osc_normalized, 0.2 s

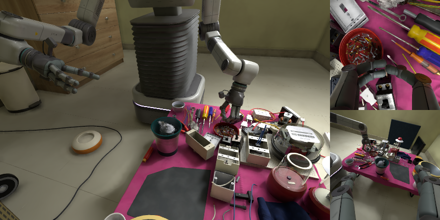R 699 -53 550, -18 89 -41, 93 29 21, 126, tips 0 -75 146, 12 74 147, -12 74 147. L 410 394 278, 28 -19 -94, -84 -52 -15, 0, tips 0 10 129, 12 -5 131, -12 -5 131. Camera 1080 348 750, -79 -29 -55, -32 95 -4

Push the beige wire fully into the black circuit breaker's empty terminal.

[0.000, 0.000, 0.000, 0.000, 0.000, 0.000, -1.00, 0.000, 0.000, 0.000, 0.000, 0.000, 0.000, 0.000, 0.000, 0.000, 0.000, 0.000, 0.000, 0.000, 0.000, 0.000, 1.00, 0.000, 0.016, 0.003, 0.000, -0.016, 0.003, 0.000, -0.018, 0.004]
